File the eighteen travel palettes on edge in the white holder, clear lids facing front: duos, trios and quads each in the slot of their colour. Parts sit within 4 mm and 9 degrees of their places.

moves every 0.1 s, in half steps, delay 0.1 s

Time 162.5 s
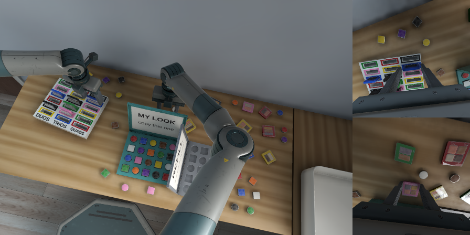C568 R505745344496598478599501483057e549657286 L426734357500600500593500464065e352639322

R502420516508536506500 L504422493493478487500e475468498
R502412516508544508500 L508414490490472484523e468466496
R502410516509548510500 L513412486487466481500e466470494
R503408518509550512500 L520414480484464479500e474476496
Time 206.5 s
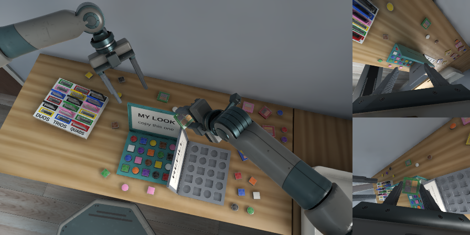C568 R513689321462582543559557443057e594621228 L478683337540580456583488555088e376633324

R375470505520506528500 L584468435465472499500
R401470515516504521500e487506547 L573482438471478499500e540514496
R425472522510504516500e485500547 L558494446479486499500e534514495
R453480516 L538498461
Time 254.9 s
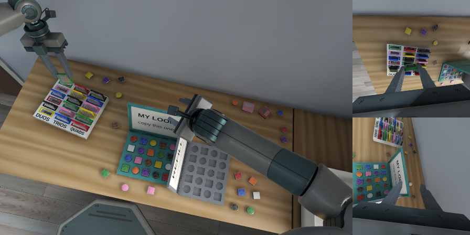C568 R518689329476583550552467579062e591612233 L402706367510597477599488490045e338638319

R657488509487548512500 L451544544529528507500
R657488509487548512500e512510451 L457548540529526507500
R658492511488548509500e507506465 L465550532526524506500
R656496513488548509500e506504474 L472550526522522507500
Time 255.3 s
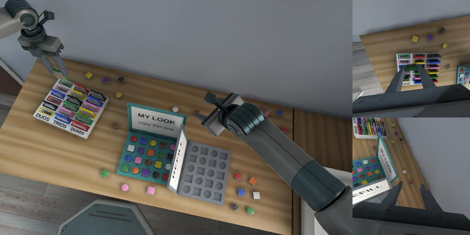C568 R543688331483586549572477565062e594615223 L395713374504600491596494474045e334640317

R655506518488548509500e503504487 L480544518518518506500
R653516522490548509500 L487534512
R648532528492550508500 L493522504507506502500
R639550534492550508500
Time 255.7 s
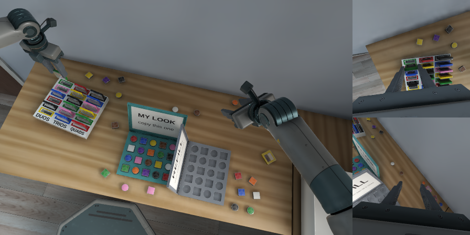C568 R567689334490588546588486546062e595616222 L392720377501600500594499465045e333643316

R626568542494550508500
R612586549494550508500 L498502499
R593602554496550507500
R575616559498550507500
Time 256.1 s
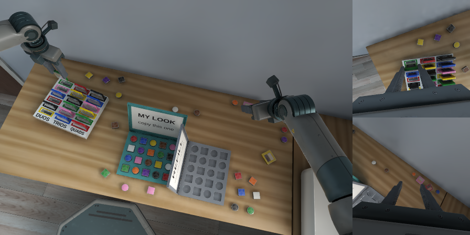C568 R587700341497590544597492522062e593618230 L392721378500600501594500465045e333643316

R557626560498550507500 L498498499
R543632561500548506500
R530632560500548506500
R519626559501544504500
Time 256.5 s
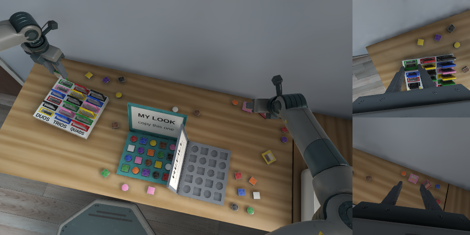C568 R597719351505591542600497496062e588625246 L392722378500600501594500465045e333643316

R511608549501538504500
R506584538502528501500
R502554524502518501500
R499528511
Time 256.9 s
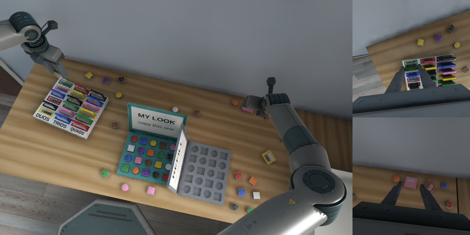C568 R599736358510591540597499476062e581633257 L392722378500600501594500465045e333643316

hold
hold
hold
hold
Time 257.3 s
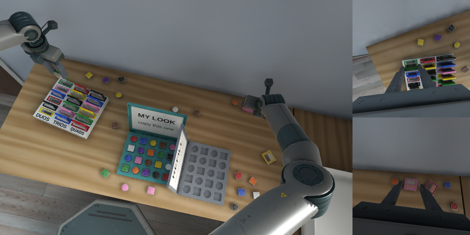C568 R599739360511591541596500474062e581634258 L392722378500600501594500465045e333643316

R498498499
R498498499 L498500499
R498502501 L498508499
R498508501500502500500 L498518499
R497518503 L496534499500502500500
R497526505 L496548499
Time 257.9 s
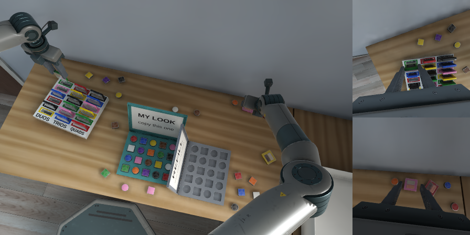C568 R600740360511591541596500473062e580636259 L392723378500600500594500465045e333645316

R500530508 L496556499e517524502
R500528508 L498558499e516526500
R502522506 L498552499
R499514504 L497544497
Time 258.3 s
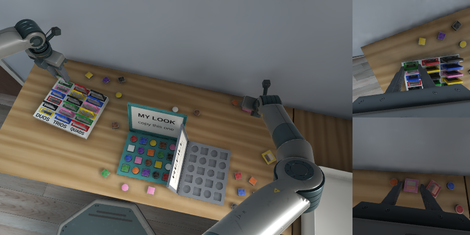C568 R600745361511591540596500473062e578639262 L392732378500600500593500464046e335648316

L498532499
L498518499
R498498501
hold
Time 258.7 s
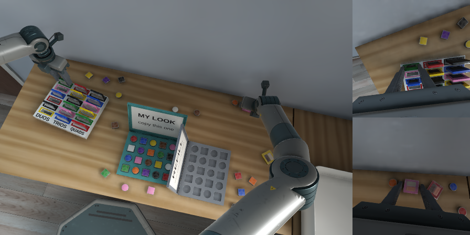C568 R600746362511591541596500473062e577640262 L392737378500600500593500464045e335650316

hold
R498498499500500500476 L499500498500500500510
L499500498500500500508
hold
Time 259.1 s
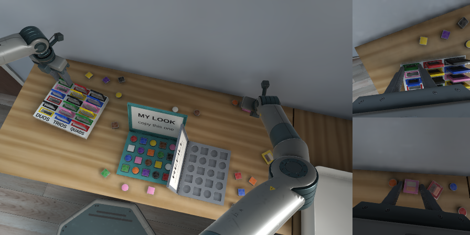C568 R600746362511591541596500473049e577641263 L392737378500600500593500464055e335651316

hold
R498496499
R498488499 L498486499
R498474499 L499470498499496498500
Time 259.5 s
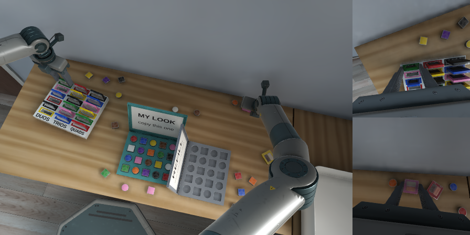C568 R600746362511591541596500473049e577641263 L392737378500600500593500464053e335651316

R493446498 L505442495497490495500
R488420495 L514418490496482491500
R477398490 L529398486493472487500
R465384486 L546390480490464484523e505458511
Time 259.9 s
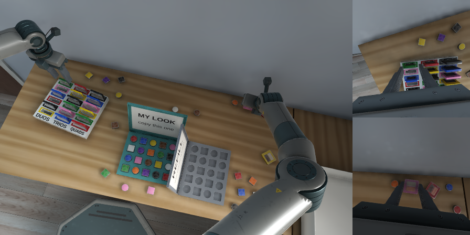C568 R599737362512591541596500473049e580634260 L394727377504600499596496471053e333646316

R450380482501502502500 L565394473485460481500
R435382480501502504500 L580402467483456482500
R419392475504502507500e525454452 L594412463480456480500
R406400471505504513500e524466450 L603422459481456482500
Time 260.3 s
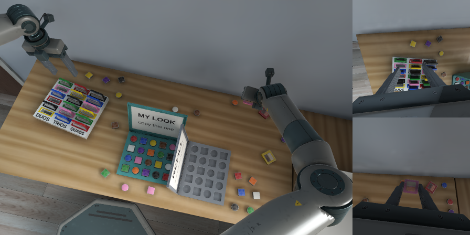C568 R590719359511590541596501472049e584623253 L405711373514599493599485494076e335641317

R393412468509506520500e524474448 L609430457479456483500
R381422465513508526500e522476449 L612436454477456483500
R375434462513508528500e521486447 L614442454477456483500
R368442462514508529500e519492452 L616446453475456484500
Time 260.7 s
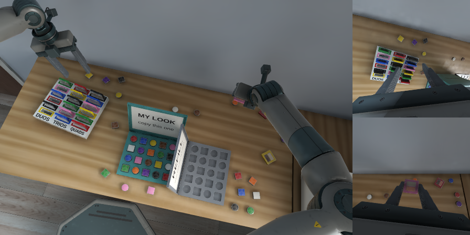C568 R573707354502589546594514469049e589619243 L423701367525596487595477520076e341639319

R366450460514508531500e515500461 L618450453473456484500
R363456459514508531500e513502464 L620450454473456484500
R363460459515508533500e509506473 L618452455471458485500
R361462459513506534500 L618452453471458485500
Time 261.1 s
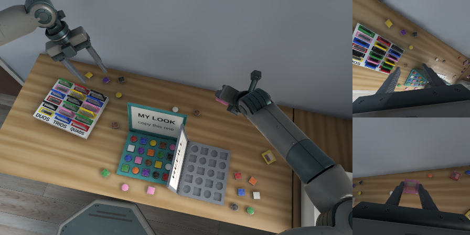C568 R553700348491584553589531466049e591619236 L441693360537591481586475545076e349639321

R361462459513506534500 L618452453470460487500
R361464458512506532500 L618452453468460488500
R361464459512506532500 L620452452466462488500e566502508
R362462461511506534500e501512502 L620454452466462488500
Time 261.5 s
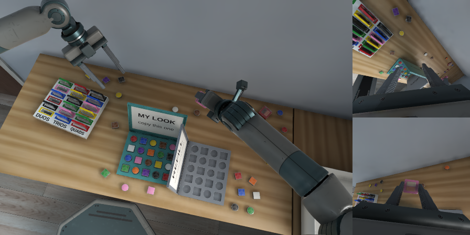C568 R535695343481579559582546465049e592620234 L458687354546586476574478564076e355640323

R361460466511506534500e494510516 L619458450464462489500
R361458474511506534500 L619462450465464491500
R365458483510504530500 L619474449465466491500
R377456495509504527500 L615482450467470492500
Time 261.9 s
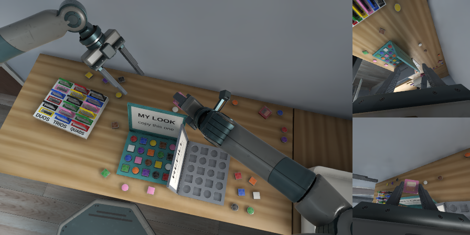C568 R511688338468570565570563466049e592623236 L479681346557577470557490582076e368641324

R398460504505502519500 L600494454474476494500
R424468509504502514500e483500548 L579500461482484494500
R449476509 L551502472489490497500
L528502482495494497465
